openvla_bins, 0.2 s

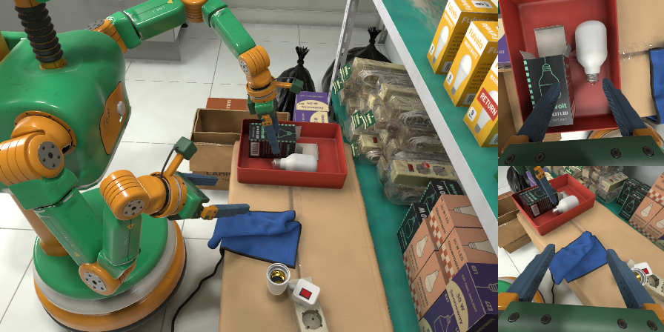R -42 53 713, 57 6 82, 68 54 -50, 80. L 69 -70 981, 26 69 68, -8 72 -69, 66. Camera 1076, 2 -70 -72

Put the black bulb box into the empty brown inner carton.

128 128 128 128 128 128 255 124 119 136 126 147 107 221
